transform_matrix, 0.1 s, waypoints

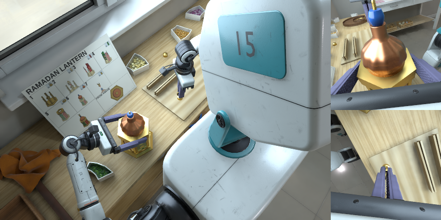R 392 -207 128, 1 0 -100, 89 -46 0, 5. L 401 45 134, -19 -89 -42, -98 21 0, 119. Base. Camera 18 248 978, 37 -35 -86, -69 -72 0
right matrix: 0.464 0.886 0.005 0.392 0.886 -0.464 0.003 -0.207 0.005 0.003 -1.000 0.128; gripper: 0.005
left matrix: -0.088 -0.977 -0.194 0.401 -0.408 0.213 -0.888 0.045 0.909 0.001 -0.417 0.134; gripper: 0.119
base: 0.000 0.000 0.000

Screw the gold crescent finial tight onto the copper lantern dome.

right matrix: 0.464 0.886 0.003 0.392 0.886 -0.464 0.002 -0.207 0.003 0.001 -1.000 0.128; gripper: 0.000
left matrix: -0.085 -0.979 -0.188 0.401 -0.413 0.206 -0.887 0.045 0.907 0.002 -0.422 0.129; gripper: 0.109
